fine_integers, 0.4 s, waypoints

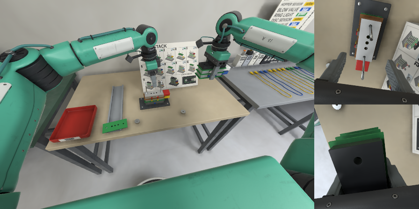R 561 -372 206, -1 0 -100, 100 0 -1, 56. L 610 -89 170, 0 -10 -99, 100 0 0, 72. Base. Camera 134 -18 498, 67 -13 -73, -19 -98 0
56098,-37170,20593,-22183,-22155,27,5579,61026,-8891,16992,21654,21717,-1142,7158,0,0,0

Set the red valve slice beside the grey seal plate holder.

56088,-37161,20815,-22202,-22176,68,4582,60887,-8879,8048,21650,21697,-1160,7158,-3,2,3
